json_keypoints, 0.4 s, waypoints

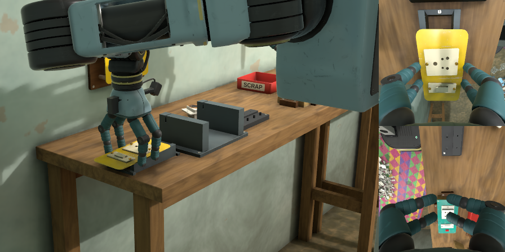R 394 -432 144, 0 0 -100, 100 0 0, 14, tips 19 -15 109, 19 15 109, -19 15 109, -19 -15 110. L 443 120 34, 0 -4 -100, -100 2 0, 75, tips 19 46 131, 19 -46 131, -19 -46 131, -19 46 131. Base. Camera -313 898 434, 59 -75 -31, -79 -62 0
{"right": {"points": [393.7, -432.0, 263.8, 376.9, -432.3, 143.8, 410.6, -432.3, 143.9], "thumb": [18.6, -15.0, 109.3], "index": [18.6, 14.9, 109.3], "middle": [-18.6, 15.1, 109.2], "ring": [-18.6, -15.4, 109.5]}, "left": {"points": [443.4, 125.3, 154.0, 395.7, 121.6, 34.1, 491.1, 119.3, 34.1], "thumb": [18.6, 45.8, 131.0], "index": [18.6, -45.9, 131.3], "middle": [-18.6, -45.6, 130.9], "ring": [-18.6, 46.1, 131.3]}, "base": [0.0, 0.0, 0.000]}

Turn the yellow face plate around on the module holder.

{"right": {"points": [393.6, -432.0, 264.0, 376.9, -432.3, 144.0, 410.3, -432.2, 144.0], "thumb": [18.6, -15.0, 109.2], "index": [18.6, 15.0, 109.2], "middle": [-18.6, 15.6, 109.4], "ring": [-18.6, -15.4, 109.6]}, "left": {"points": [443.3, 124.6, 173.3, 403.1, 120.6, 53.4, 483.5, 118.8, 53.5], "thumb": [18.6, 39.4, 131.1], "index": [18.6, -34.2, 131.4], "middle": [-18.6, -33.9, 130.8], "ring": [-18.6, 35.0, 131.4]}}
